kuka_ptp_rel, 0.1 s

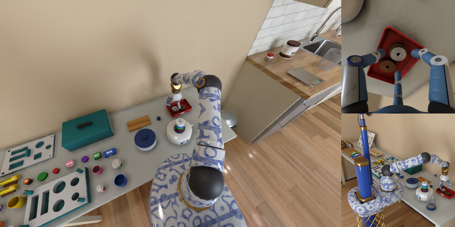R joints 29 67 35 70 -40 55 4, 634 -94 67, 1 1 -100, 99 14 1, 67, tips 0 -41 147, 36 21 146, -36 21 147. Torso joints 574. Base. Head -17 53. Camera 11 130 830, 58 -17 -80, -29 -96 0

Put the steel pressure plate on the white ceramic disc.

PTP_REL {A1 0.03, A2 0.67, A3 0.24, A4 -0.22, A5 -0.64, A6 -0.18, A7 0.31}
GRIP(65.2)
SET_thumb({thumb_x 0.0, thumb_y 2.6, thumb_z 0.0})
SET_index({index_x -1.6, index_y -0.3, index_z 0.1})
SET_middle({middle_x 2.0, middle_y -1.0, middle_z 0.0})
